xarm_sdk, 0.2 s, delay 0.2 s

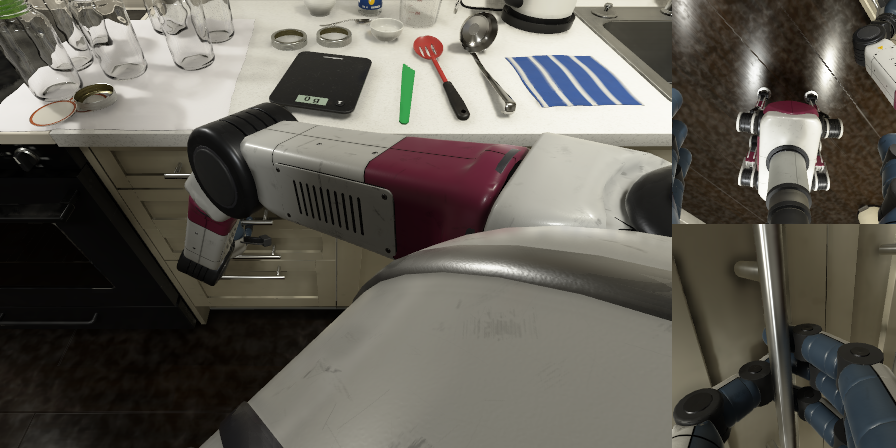R 711 -278 30, 59 -59 -54, -39 38 -84, 0, tips 0 -5 144, 23 -4 142, 0 7 147, -23 -4 142. L 537 57 523, 0 0 -100, 0 -100 0, 126, tips 0 76 145, 23 -74 147, 0 -74 147, -23 -74 147. Camera 163 -55 677, 45 -45 -77, -71 -71 0
right.set_servo_cartesian([710.6, -278.1, 29.9, -122.9, -0.1, -134.9])
right.set_gripper_position(0)
right.move_thumb(0.0, -4.6, 143.6)
right.move_index(23.0, -3.7, 142.4)
right.move_middle(0.0, 7.3, 147.2)
right.move_ring(-23.0, -3.7, 142.4)
left.set_servo_cartesian([536.9, 57.2, 523.4, 179.9, 0.0, 0.0])
left.set_gripper_position(850)
left.move_thumb(0.0, 75.7, 144.9)
left.move_index(23.0, -74.1, 146.5)
left.move_middle(0.0, -74.1, 146.5)
left.move_ring(-23.0, -74.1, 146.5)

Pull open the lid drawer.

right.set_servo_cartesian([685.7, -251.5, 28.7, -123.4, -0.1, -134.9])
right.move_thumb(0.0, 18.9, 128.7)
right.move_index(23.0, -9.4, 139.8)
right.move_middle(0.0, -9.8, 139.2)
right.move_ring(-23.0, -8.4, 139.8)
left.set_servo_cartesian([536.1, 57.9, 523.7, 179.9, 0.0, 0.0])
